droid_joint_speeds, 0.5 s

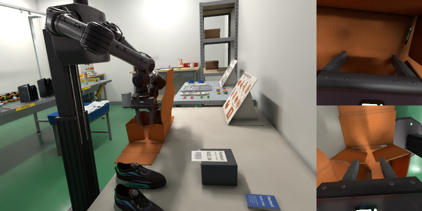R joints 70 33 -104 103 -69 -22 67, 369 -104 908, 1 0 -100, -100 -2 -1, 52. L joints 43 21 -83 81 -66 -42 138, 375 48 815, 4 0 -100, -2 100 0, 110. Torso joints 883. Base. Camera 674 -1042 1224, -23 94 -23, 97 23 -7

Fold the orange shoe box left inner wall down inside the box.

[-0.02, -0.04, 0.00, -0.03, 0.01, -0.02, 0.00, 0.54, 0.00, 0.00, 0.00, 0.00, 0.00, 0.00, 0.00, 0.00, 0.000, 0.000, 0.000, 0.000]
